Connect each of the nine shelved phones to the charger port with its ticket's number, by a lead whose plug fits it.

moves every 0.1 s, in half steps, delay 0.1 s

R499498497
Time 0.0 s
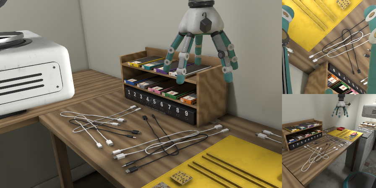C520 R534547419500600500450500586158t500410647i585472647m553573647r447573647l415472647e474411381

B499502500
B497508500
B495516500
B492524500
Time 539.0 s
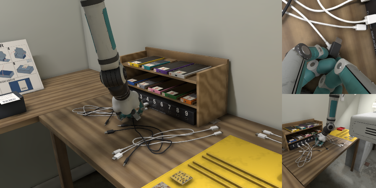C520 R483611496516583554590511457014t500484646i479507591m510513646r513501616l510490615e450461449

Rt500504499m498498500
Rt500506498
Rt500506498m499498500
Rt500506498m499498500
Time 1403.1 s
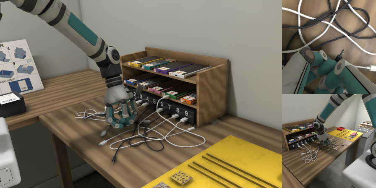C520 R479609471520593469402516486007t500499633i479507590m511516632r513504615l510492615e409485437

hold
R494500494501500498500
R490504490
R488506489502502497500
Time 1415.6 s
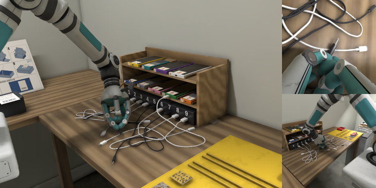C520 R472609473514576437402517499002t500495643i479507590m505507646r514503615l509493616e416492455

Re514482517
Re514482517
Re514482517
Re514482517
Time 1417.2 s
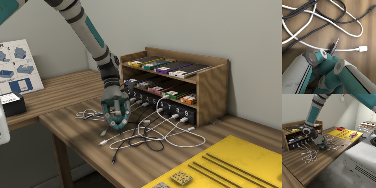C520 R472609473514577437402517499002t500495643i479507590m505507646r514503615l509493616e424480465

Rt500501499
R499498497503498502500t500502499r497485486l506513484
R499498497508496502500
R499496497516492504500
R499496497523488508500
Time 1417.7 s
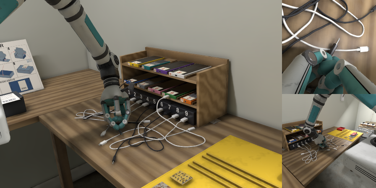C520 R472609473515579441401516497002t500495643i479507590m505507646r514503614l509493616e423479464

R499496497525486512500t500502500
R500496496525484512500
R498498495527484513500
R498498495526486515500t500501500
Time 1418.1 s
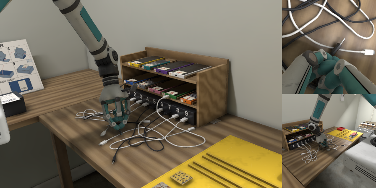C520 R472609474512591461401508487002t500495643i479507590m505507646r514503614l509493616e422470454

R500500496523486513500
R502504497517488510500
R500506496512488507500
R499504493507490504500
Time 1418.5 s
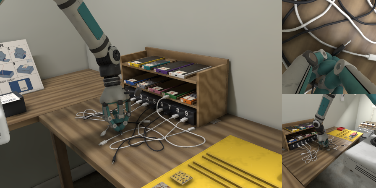C520 R472611474508596475403502478002t500495644i479507590m505507646r514503614l509493616e423468449

R500500491503492502500
R503498490502490501500
R503498490500490500500t500501500
R501498489498492499500t500500501
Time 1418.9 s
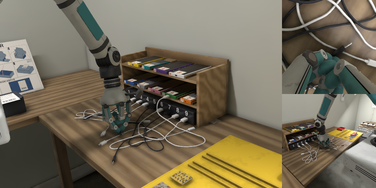C520 R473611472509597477404502471002t500495644i479507590m505507646r514503614l509493616e423467448

R499496493
R498492499497502498500t500501499
R497488505492506493500
R497488510487512490500t500500499
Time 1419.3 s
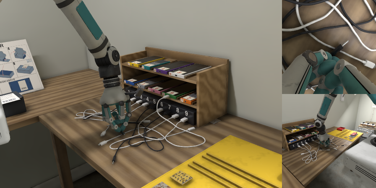C520 R473610472511596473404503471002t500494645i479507590m504506646r514503614l509493616e422467449

R494488510485518489500t500500501
R494488510483522486500
R495488509482520488500
R496490507487516490500t500499500
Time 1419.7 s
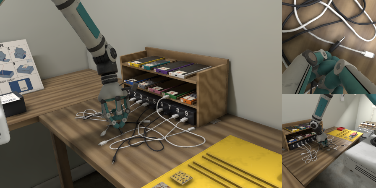C520 R472607474515591461402509483003t500493646i479507590m505506646r514503614l509493616e420468453

R496494503491510495500t500500499
R498496499495504497500
Rt500501499
Rt500501500
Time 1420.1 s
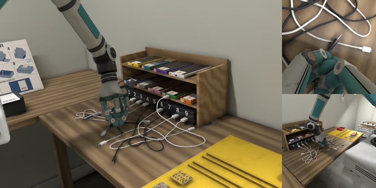C520 R471606475515588455401511489003t500493645i479507590m505506646r514503614l509493616e420471456

hold
Rt500481503m506508501
hold
Rt500481502m506508501
Rt500482500m506508500
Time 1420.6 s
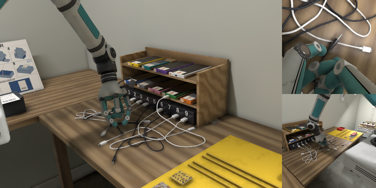C520 R471606475515588455401511489021t500475648i479507590m509513646r514503614l509493616e420471456

Rt500482499m507509500
Rt500482498m506509501
Rt500491497m504506501
hold
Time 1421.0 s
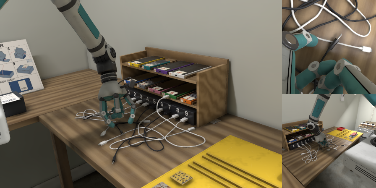C520 R471606475515588455401511489040t500456647i479507590m515521646r514503614l509493616e420471456

hold
hold
Rt500499500m495494500
Rt500522501
Rt500521501
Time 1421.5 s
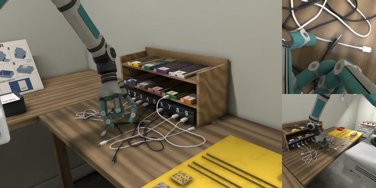C520 R471606475515588455401511489041t500455645i479507590m515521647r514503614l509493616e420471456

Rt500518500
hold
Rm500499500
Rt500501500
Rt500501500
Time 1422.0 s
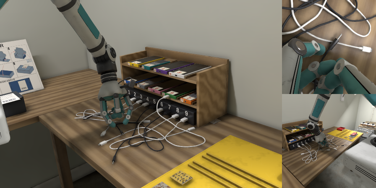C520 R471606475515588455401511489022t500477646i479507590m512516647r514503614l509493616e420471456

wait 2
R504502489509496505500
R508508477516492509500
R511508472516490509500
R509506475516490509500
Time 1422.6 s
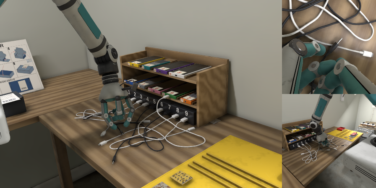C520 R473608472513592462401508485022t500477646i479507590m512516647r514503614l509493616e421469454

R504504484
hold
hold
hold
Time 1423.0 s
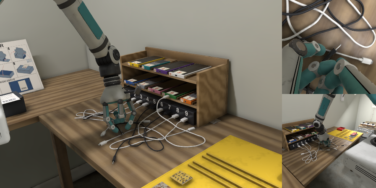C520 R474609470511594467402506482022t500477646i479507590m512516647r514503614l509493616e422468450

Rt500504500m498497500
hold
hold
hold
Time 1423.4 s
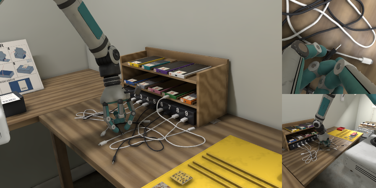C520 R474609470512594467402506482018t500480646i479507590m510514647r514503614l509493616e422468450

hold
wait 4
R497502498504486500500t500501499r499496497l502503497
R495508497509474500500
R495510497506478501500
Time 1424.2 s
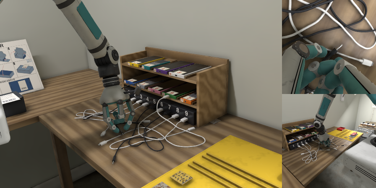C520 R473610470514595471404506473017t500482645i479507590m510514647r514503615l509492616e421467449

R497510496504488500500t500501499r499496497
R499506497503494499500
R499500497t500501499
Rt500501499
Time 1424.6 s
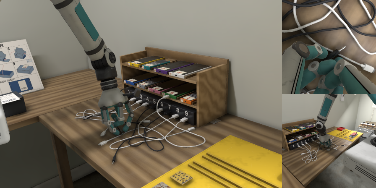C520 R473611470516595474406507467016t500483644i479507590m510513647r514503615l509492616e421466449

hold
Rt500502501m501502500
hold
hold
Rt500502501
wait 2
Rt500502501
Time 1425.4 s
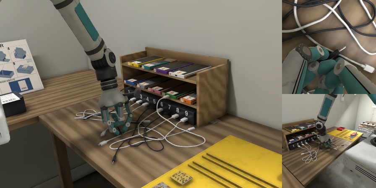C520 R473611470516595474406507467015t500486646i479507590m511515646r514503615l509492616e421466449

hold
hold
Rt500503500
Rt500505498
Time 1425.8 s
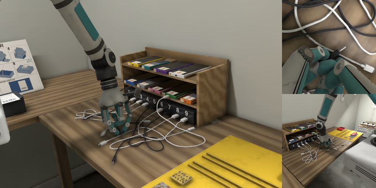C520 R473611470516595474406507467014t500488646i479507590m511515646r514503615l509492616e421466449

Rt500506497
Rt500506497
Rt500506497
Rt500506497
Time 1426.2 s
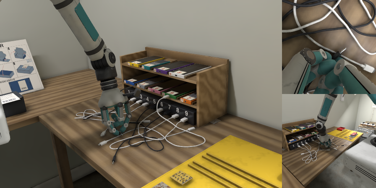C520 R473611470516595474406507467010t500494644i479507590m511515646r514503615l509492616e421466449

Rt500504498m500501500
Rt500504497r499496497
Rt500505497
Rt500506497
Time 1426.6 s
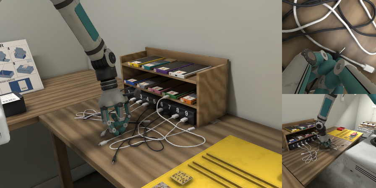C520 R473611470516595474406507467008t500496642i479507590m511515646r514504615l509493616e421466449

Rt500505497m501501500
Rt500501499r499496497l502503497
Rt500497501
Rt500495503m499498500
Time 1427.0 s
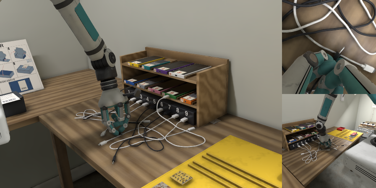C520 R473611470516595474406507467008t500497642i479507590m512516646r514504615l509493616e421466449

Rt500499500
Rt500502499
Rt500502499m498499500
Rt500502499m498499500
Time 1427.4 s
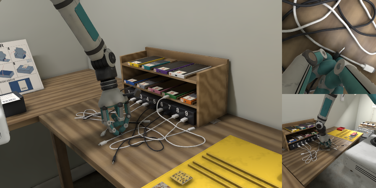C520 R473611470516595474406507467008t500496642i479507590m511515647r514504615l509493616e421466449

hold
hold
hold
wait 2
R499498497
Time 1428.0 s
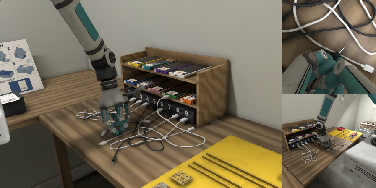C520 R473611470516595474406507467008t500496642i479507590m511515647r514504615l509493616e421466449

R499496497
R499490497
R499484497
Rt500502499
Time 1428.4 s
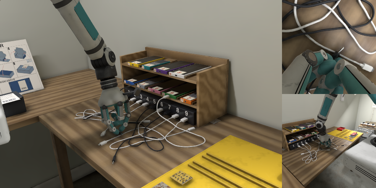C520 R473610470516595474406507467007t500496642i479507590m509514647r514504615l509493616e420465448

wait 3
Rt500503498
hold
Re504498505
Rr499496497e509494509
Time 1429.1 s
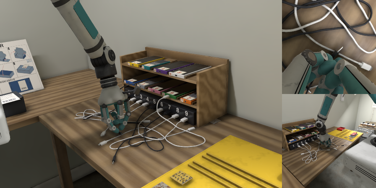C520 R473609470516595474406507467007t500496642i479507590m509514647r514504615l509493616e421465448

Re514492512
R499500497e517490514
Rt500501499e518488517
Re520488518
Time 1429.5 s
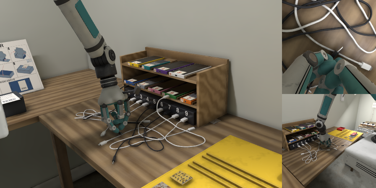C520 R473609470516595474406507467006t500498641i479507590m509514647r514504615l509493616e424462451

Re520488518
Re520488518
Re518488517
Re518490517
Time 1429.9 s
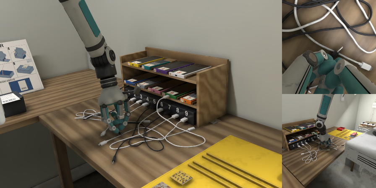C520 R473609470516595474406507467006t500497641i479507590m509514647r514504615l509493616e428459455

Re517490514
Re514492512
Re510494510
R498496499e508494507
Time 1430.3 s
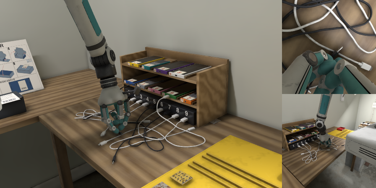C520 R473609470516595474406507467007t500497641i479507590m509514647r514504615l509493616e431457457

Re504496505
R499496497
hold
Rt500502499
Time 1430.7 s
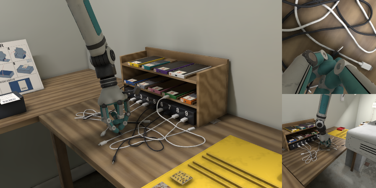C520 R473609470516595474406507467007t500497642i479507590m509514647r514504615l509493616e431457458

R499498497
hold
Rt500501497i504499513m496494495r496497505l495501507
R495490502506506501500t500493494i544485556m496493488r485501513l437485536
R486480504515514502500t500491493i608465554m499498490r483505514l385471517
R483474506520516502500t500491494i628459525m503504493r484507510l388469507
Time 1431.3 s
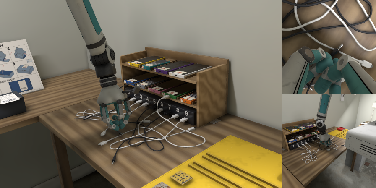C520 R471607471514597478404508473013t500481644i502495636m507513640r506508627l483485644e431454456

R483472506520516502500t500501489i608468495m505503495r485507506l411479491
R488480505513512501500t500492496i550485478m505505495r489512505l469495484
Rt500490497m505507497r490511502l488500492
R498498499t500488500i508498494m506508498r491510501l492499493
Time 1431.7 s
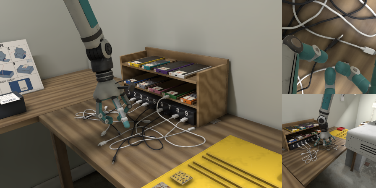C520 R469604473512598487402510482025t500479633i608465633m512517633r490517632l393465634e428450453

Rt500491499m505507499r493508500
Rm504505500
Rl498499498
Rt500499500
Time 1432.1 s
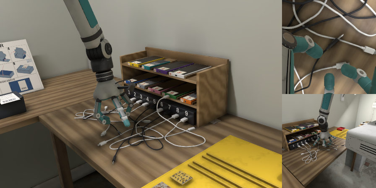C520 R469604473512598486402509481042t500471632i613464629m517523633r483524632l388464630e428450453

R497498498
hold
hold
Ri500500499r502496502l501501501
Ri495501504r504494503l508503506
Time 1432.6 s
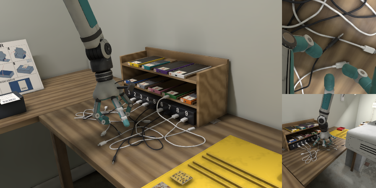C520 R468604473512598486402509481043t500470632i613464629m518524633r483524633l387463629e428450453

Ri482506513r503495503l520507514
Ri479507514r501498504l521507514
Ri479507513r499501505l522507512
Ri477507510r498503505l523507510
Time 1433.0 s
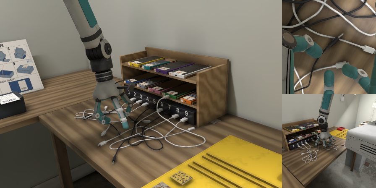C520 R468604473512598486402509481041t500470632i593470643m518524633r485520638l409470643e428450453

Ri477507508r497504505l523507508
Ri476508507r497504505l524508506
Ri476508504r497505505l524508504
Ri476508502r497504504l524508502
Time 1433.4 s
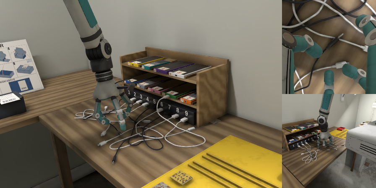C520 R468604473512598486402509481044t500470632i569478651m518524633r482525644l433478652e428450453

Ri476508500l521507500
Ri476508498l516505498
Ri477507496l511504497
Ri477507494l508503497
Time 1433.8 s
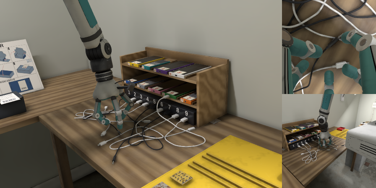C520 R468604473512598486402509481047t500470633i540487652m518524633r480528647l457486652e428450453

Ri478507492l507502496
Ri479507490l506502497
Ri480507489
Ri481506487
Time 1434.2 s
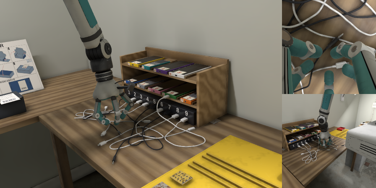C520 R468604473512598486402509481047t500470633i511496640m518524633r480528647l466489647e428450453

Ri483506486
Ri484505485
Ri485505483
Ri487504483
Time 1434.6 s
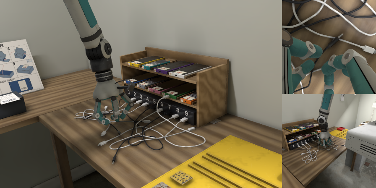C520 R468604473512598486402509481047t500470633i493502626m518524633r480528647l467489647e428450453

Ri489504482
Ri492502484
Ri496501487
Ri498500490
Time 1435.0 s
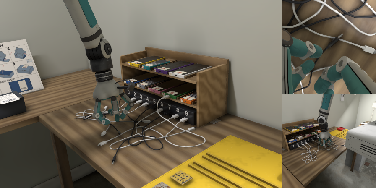C520 R468604473512598486402509481047t500470633i480506603m518524633r480528647l467489647e428450453

Ri500500492
Ri501500493
hold
hold
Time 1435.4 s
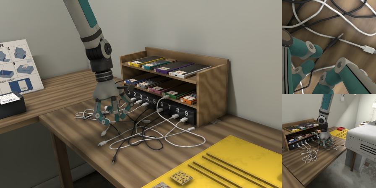C520 R468604473512598486402509481047t500470633i480506595m518524633r480528647l467489647e428450453

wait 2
Rr506492500l510503499
Rr506492502l510503502
Rr513483491l520507491
Rr513483490l520507490
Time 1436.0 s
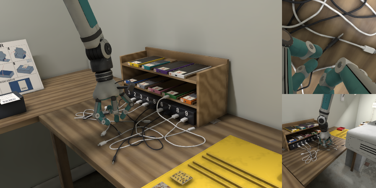C520 R468604473512598486402509481042t500470633i480506593m518524633r484522648l474492648e428450453

Rr512483489l520506489
Rr511485487l518506487
Rr510485486l517506486
Rr508485485l516508485
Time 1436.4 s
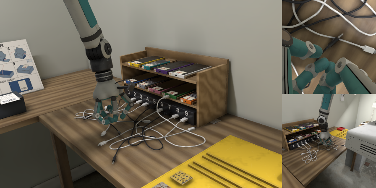C520 R468604473512598486402509481028t500470632i480506593m518524633r500506635l496495636e428450453

Rr505484484l514509484
Rr504484484l513510484
Rr502484484l512511484
Rr501484483l511512483
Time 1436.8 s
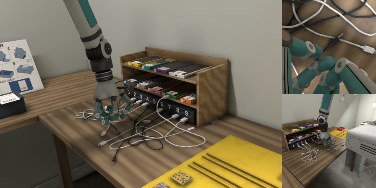C520 R468604473512598486402509481030t500470633i480506593m518524633r510502626l506493627e428450453

Rr500484483l510513483
Rr499484483l509514483
Rr499484483l509514483
Rr498484483l508514483
Rr498484483l508514483
Rr497484483l508514483
Rr497484483l508514483
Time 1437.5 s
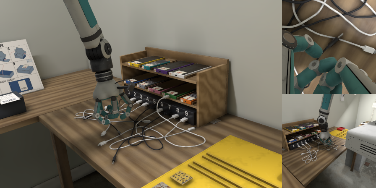C520 R468604473512598486402509481033t500470632i480506593m518524633r514501618l511492619e428450453

Rl507514483
Rr497484483
Rl507514483
Rr498487488l506512487
Rr497487488
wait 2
Rm496494502
hold
Rm493491495
Rm492489492
